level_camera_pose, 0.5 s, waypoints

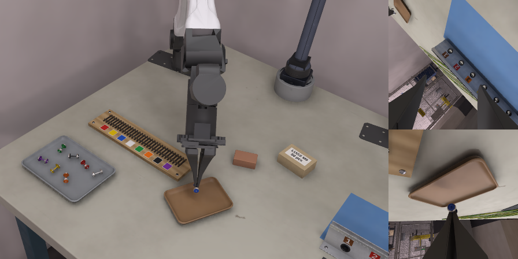R 49 682 629, 0 75 -66, 100 0 0, 2. L 471 614 583, -73 58 -36, 68 60 -42, 75. Camera 733, 4 66 75, 100 -6 0
R512670407500575434600500500002 L618654396427558464568560458075

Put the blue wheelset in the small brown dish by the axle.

R514678406502576435600501504001
